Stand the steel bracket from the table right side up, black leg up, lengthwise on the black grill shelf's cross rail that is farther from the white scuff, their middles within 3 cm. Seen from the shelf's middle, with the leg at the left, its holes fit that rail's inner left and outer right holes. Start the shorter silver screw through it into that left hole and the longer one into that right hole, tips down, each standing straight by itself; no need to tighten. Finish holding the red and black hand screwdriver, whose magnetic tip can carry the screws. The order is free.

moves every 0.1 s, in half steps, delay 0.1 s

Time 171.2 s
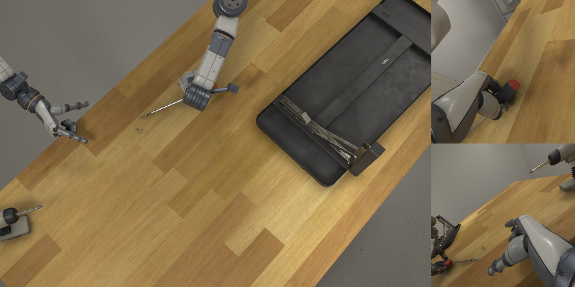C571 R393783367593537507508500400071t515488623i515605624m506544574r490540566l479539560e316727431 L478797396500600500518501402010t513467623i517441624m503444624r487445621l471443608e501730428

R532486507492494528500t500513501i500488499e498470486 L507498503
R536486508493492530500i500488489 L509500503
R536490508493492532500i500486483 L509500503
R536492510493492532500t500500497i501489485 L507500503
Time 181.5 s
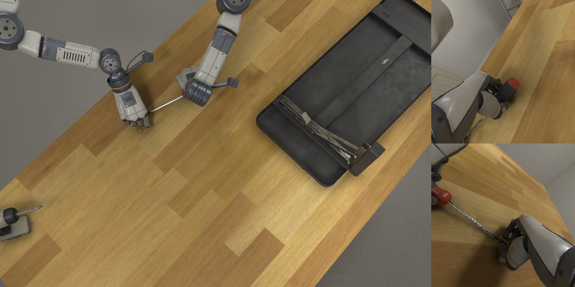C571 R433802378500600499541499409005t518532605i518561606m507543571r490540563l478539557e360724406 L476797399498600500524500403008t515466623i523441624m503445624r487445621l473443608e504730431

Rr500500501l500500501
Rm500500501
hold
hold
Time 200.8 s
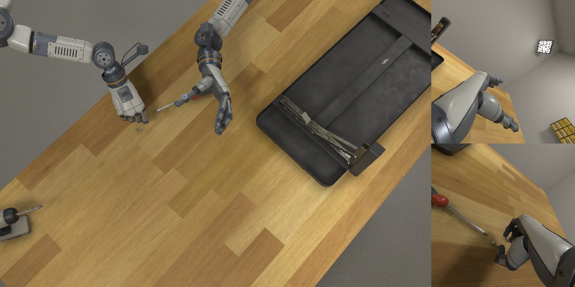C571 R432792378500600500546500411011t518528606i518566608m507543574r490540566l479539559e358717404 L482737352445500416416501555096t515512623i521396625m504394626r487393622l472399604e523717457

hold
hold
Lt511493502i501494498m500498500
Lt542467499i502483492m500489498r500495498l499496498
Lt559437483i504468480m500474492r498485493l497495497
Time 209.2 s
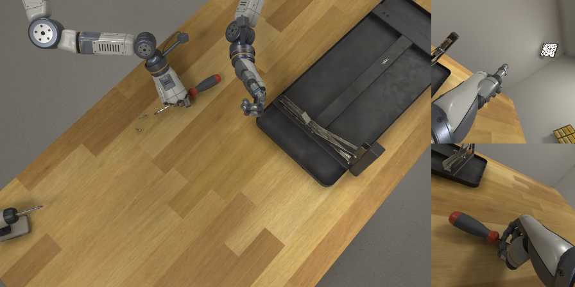C571 R466795390521598508540500408000t517538605i519551608m507545563r490543556l478542551e379739414 L504732353446500416416500554000t564404580i522440591m505439595r487443591l470448578e525710465

R495476485510504472500
R495476483510504472500 Li500494502m500493503r500494502l499495502
R495474483510506472500 Lr500498500
R495476483510506472500
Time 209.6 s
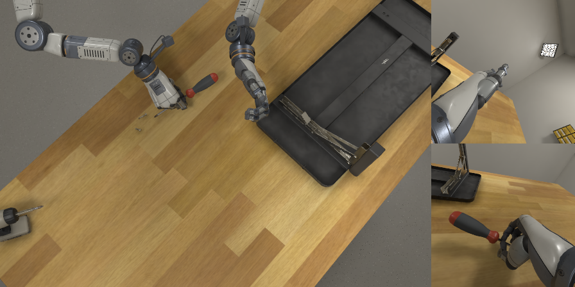C571 R465790387541590514536498407000t517538605i519551608m507545563r490543556l478542551e370740414 L503732353446500416416500554000t564404580i523420604m505416611r487423606l469432591e525710465

R495478485509504470500
R495478483509504470500
R495480483512504472500
R497482482512506472500
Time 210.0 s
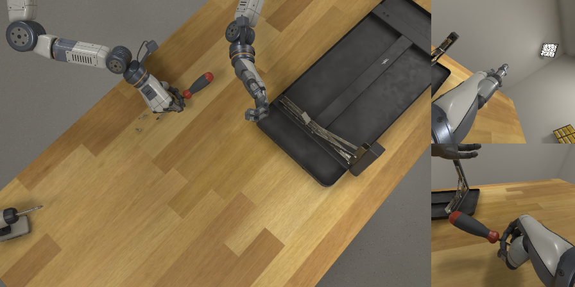C571 R465784383560578519532498405000t517538605i519551608m507545563r490543556l478542551e363742415 L503732353446500416416500554000t564404580i523419605m505416611r487422606l468431591e525710465

R497482484510506472500
R495484485510506472500
R497484484510504472500
R497486484510504474500
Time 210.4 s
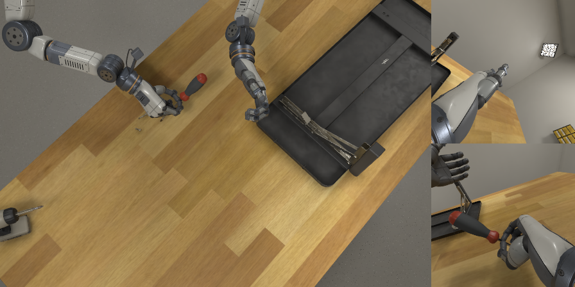C571 R465780380576561521528499404000t517538605i519551608m507545563r490543556l478542551e359745417 L503732353446500416416500554000t564404580i523419605m505416611r487422606l468431591e525710465

R497486482510506472500
R497488484510506472500
R497490484510504472500
R497492484510504472500
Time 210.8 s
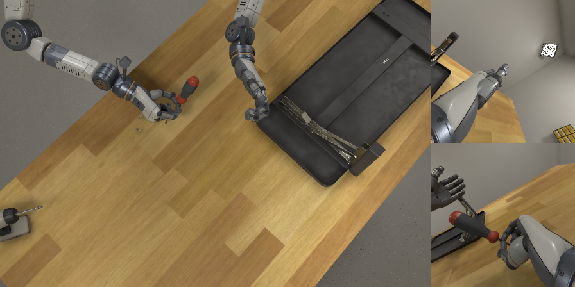C571 R465776376588543522524501403000t517538605i519551608m507545563r490543556l478542551e357746419 L503732353446500416416500554000t564404580i523419605m505416611r487422606l468431591e525710465

R497492482510506472500
R498494486510506472500
R498496486510504472500 L496502501
R497498484510504472500 L475512506500504500500
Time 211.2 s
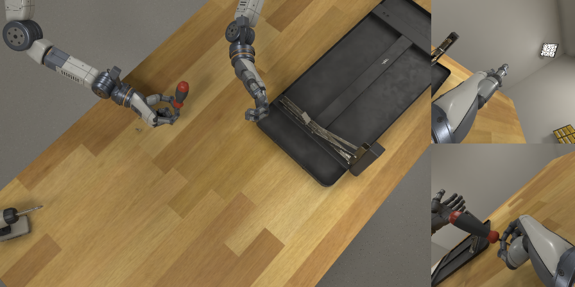C571 R465774373595521521521503402000t517538605i519551608m507545563r490543556l478542551e358746419 L503732353446500416416500554000t564404580i523419605m505416611r487422606l468431591e525710465

R497498482510506472500 L449524512500508500500
R499498484510506472500 L439528514500508500500
R500500486510504474500 L439528514500508500500
R499500492506502485500 L439528514500510500500e495514485
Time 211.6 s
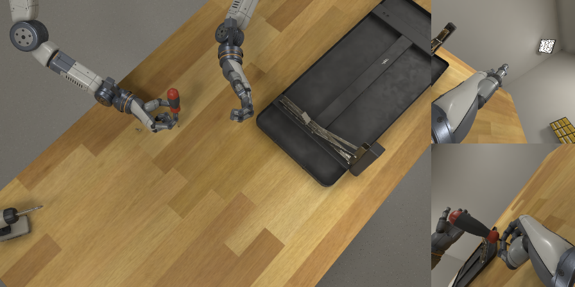C571 R465773369598499518518506402000t517538605i519551608m507545563r490543556l478542551e363747419 L493737355442500419419500558000t564404580i523419605m505416611r487422606l468431591e525712464

L437530512500510500500e495514481
R500500500 L437528512498510500500
L439528514498510500500
L439528514500510500500
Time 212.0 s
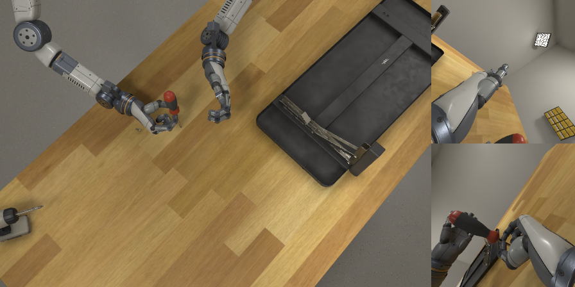C571 R464773368598494517518507402000t517538605i519551608m507545563r490543556l478542551e365747419 L479743359436500424424500564000t564404580i523419605m505416611r487422606l468431591e524716460

L443526513500508500500
L465516508500506500500
hold
L500500500
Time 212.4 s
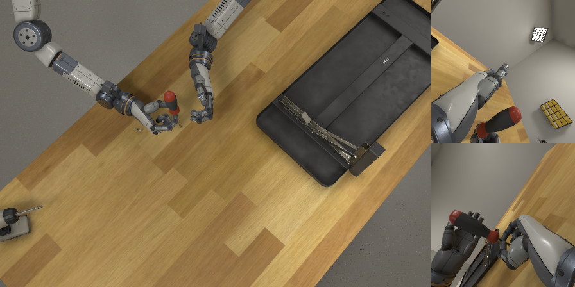C571 R464773368598494517518507402000t517538605i519551608m507545563r490543556l478542551e365747419 L469748361432500427427500568000t564404580i523419605m505416611r487422606l468431591e522721457

hold
L498500500
L483500505
L463500510500500498500
L456500513
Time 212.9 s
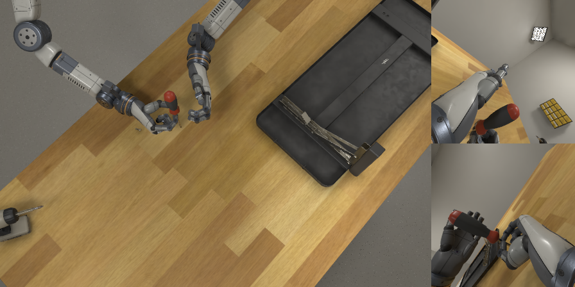C571 R464773368598495517518507402000t517538605i519551608m507545563r490543556l478542551e365747419 L465748362432500427427501568000t564404580i523419605m505416611r487422606l468431591e521722456

L456500513
Rt505521487i505480482 L461500510
L467500508
L474500504
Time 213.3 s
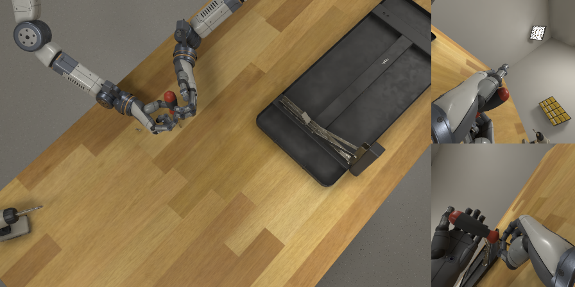C571 R464773368598495517518507402000t517538605i519552608m507545563r490543556l478542551e365747419 L457748364432500427427501568000t564404580i523419605m505416611r487422606l468431591e519725454

L482502501
L484500501l500501500
L486500500
L490500500
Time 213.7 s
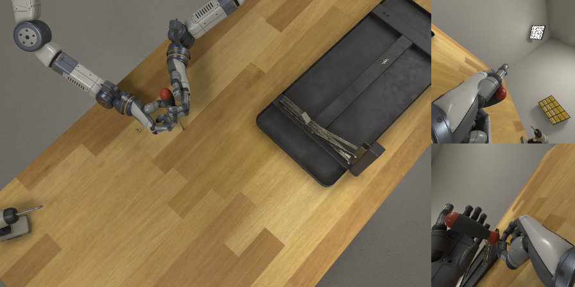C571 R464773368598494517518507402000t517538605i519551608m507545563r490543556l478542551e365747419 L453748364432500427427501568000t564404580i523419605m505416611r487422606l468431591e518727452

hold
hold
hold
L502496500
L502492500
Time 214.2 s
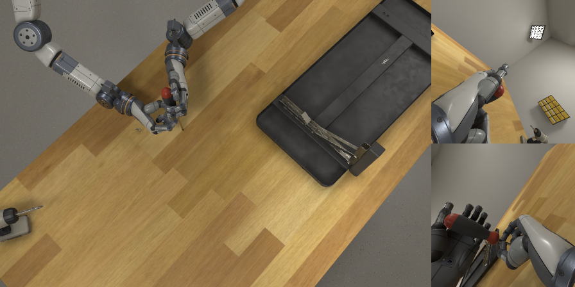C571 R464773368598495517518507402000t517538605i519551608m507545563r490543556l478542551e365747419 L452748364432500427427501568000t564404580i523419605m505416611r487422606l468432591e517728451

L502488498
L502490498
hold
hold
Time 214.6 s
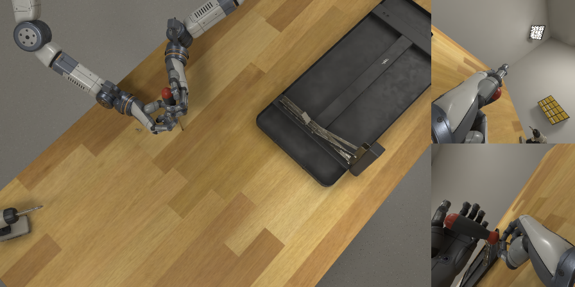C571 R464773368598495517518507402000t517538605i519551608m507545563r490543556l478542551e365747419 L453746364432500427427501568000t564404580i523419605m505416611r487422606l468432591e518727451

hold
L497500505495500497500
L493500507493500493500
L491502508493500493500
L491502508493500495500
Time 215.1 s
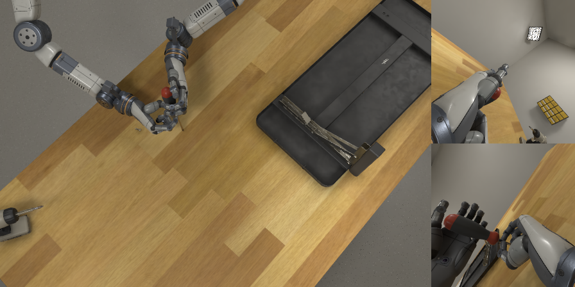C571 R464773368598495517518507402000t517538605i519551608m507545563r490543556l478542551e365747419 L452746365432500427427505568000t564404580i523419605m505416611r487422606l468432591e517728451

L491502508493500495500
L493502507495500495500
L497500505497500496500
L498500502
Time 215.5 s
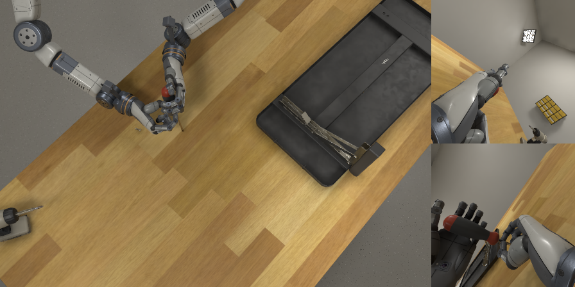C571 R464773368598495517518507402000t517538605i519551608m507545563r490543556l478542551e365747419 L450746366432499427428511568000t564404580i523419605m505416611r487422606l468432591e517729451

hold
hold
Li500513493m500515492r501513492
R500500500502500500500
Li500513493m500513492r501513492
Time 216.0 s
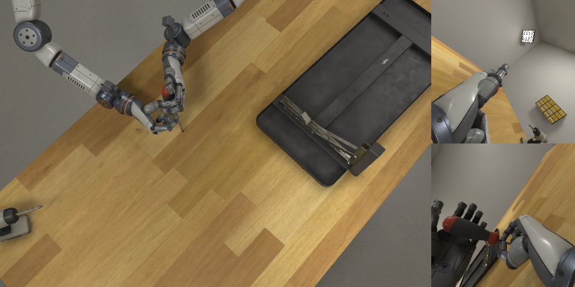C571 R464773368598495517518507402000t517538605i519551608m507545563r490543556l478542551e365747419 L450746366431499427428512568000t564404580i523427601m505424607r487429601l468432591e517729451

Li499510491m500511490r500511490
Li499509491m500510490r500510490
Li500508490m500509489r500508489
Li500506490m500507489r500498503
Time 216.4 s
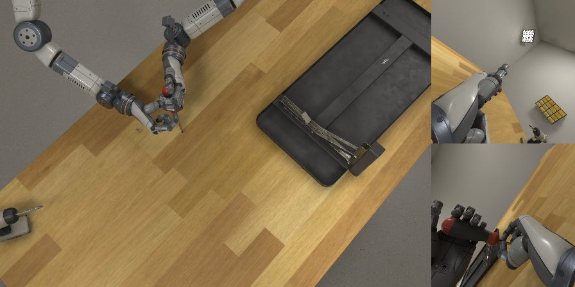C571 R464773368598494517518507402000t516538606i519551607m507545563r490543556l478542551e365747419 L450746366431499427428512568000t564404580i522439591m505437596r487442591l468432591e517729451

Rt507519488i505481484 Li500506490m501506489
Rt507517490i504483486l500500501 Li500506489m500507488
Rt506514492i503486488m500500501r500500501 Li500500499m500500499r501501498l501505496
Rt506511494i503489491r500499501l501499502 Lt499499500i500500499m500500499r501502498
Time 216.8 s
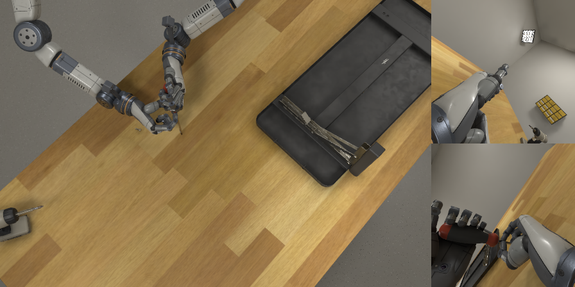C571 R464773368598494517517507402000t516538606i519551607m507545563r490543556l478542551e365747419 L450746366432499427428512568000t564404580i522447580m505446584r487440593l468432591e517729451

Rt506509496i502491493m500500502r500499502 Lt497499500i500501498m500501498r500502497l500505497
Rt504506497i501494496m500500503r500499502l501499502 Li500501498m500501497r500503497l500504498
Rt503503498i501497498m500499504r500499503l500499502 Li500501497m500501497r500503496l500504497
Rt503503499m500499504r500499503l500499503 Lt496498499i500501497m500501496r500503496l501504497
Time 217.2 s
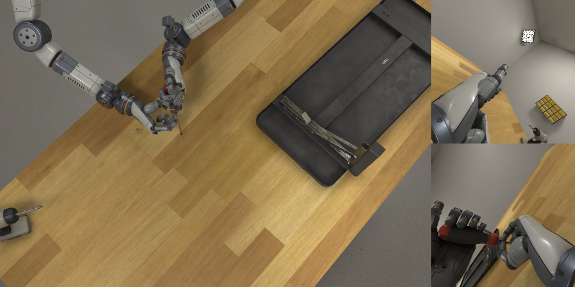C571 R464773368598494517517507402000t517537606i519551607m507544565r490542558l479541553e365747419 L450746366432499427428512568000t562403580i522448579m505447583r488443590l469438587e517729451

Rr500499503 Lt495498499r500503496l501503497
Rm499500502l501500502 Lt495498499i500501496m500502496
Lt496498499i500501496r500502497l500502499
Ri500497498m500500502r500500501 Lm500501496r500502497l500502499
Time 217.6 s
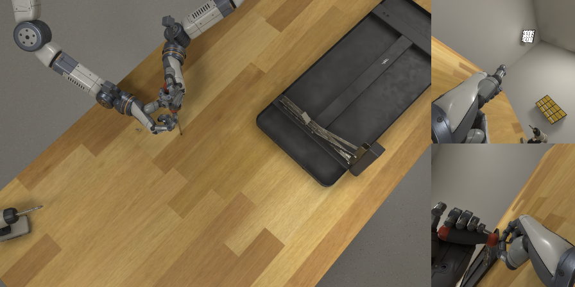C571 R464773368598494517518507402000t517537606i520551607m507543569r490541562l478540556e365747419 L450746366431499427428512568000t557401579i522449578m505449582r488447585l470442584e517729451

Li500501496m500501496r500502497
Lm500501496r500502497l500502499
Li500501496m500501496r500502497
Lm500501496r500502497
